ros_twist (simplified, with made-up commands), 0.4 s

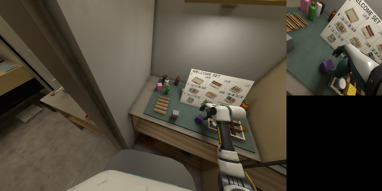R 504 -343 109, 0 7 -100, 100 5 0, 57, tips 15 10 125, 24 83 126, 7 83 126, -10 40 66, -21 39 59. Base. Camera 69 11 717, 65 13 -75, 20 -98 0

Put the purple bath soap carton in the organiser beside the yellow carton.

twist: {linear: {x: -0.001, y: -0.002, z: -0.014}, angular: {x: -0.10, y: -0.02, z: 0.96}}
gripper: {position: 0.057}
thumb: {thumb_x: 0.000, thumb_y: 0.000, thumb_z: 0.000}
index: {index_x: 0.000, index_y: 0.000, index_z: 0.000}
middle: {middle_x: 0.000, middle_y: 0.000, middle_z: 0.000}
ring: {ring_x: 0.000, ring_y: 0.000, ring_z: 0.000}
little: {little_x: 0.000, little_y: 0.000, little_z: 0.000}
cmd_vel: {linear: {x: 0.000, y: 0.000}, angular: {z: 0.000}}
